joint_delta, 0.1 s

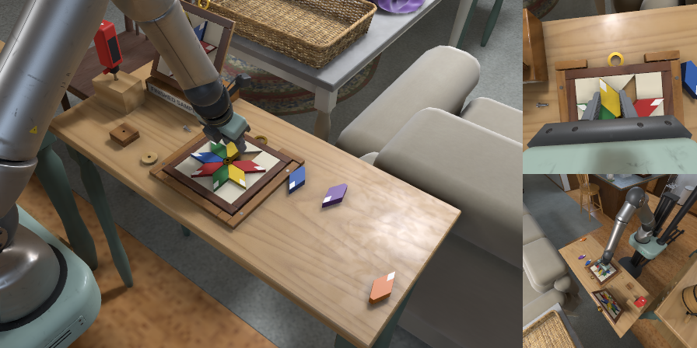R joints 5 39 7 116 -49 5 47, 576 9 38, 36 0 -93, 0 -100 0, 33. Torso joints 526. Base. Camera -35 -566 809, 54 44 -72, 63 -78 0

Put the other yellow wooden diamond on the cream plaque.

R493506492497500495502467
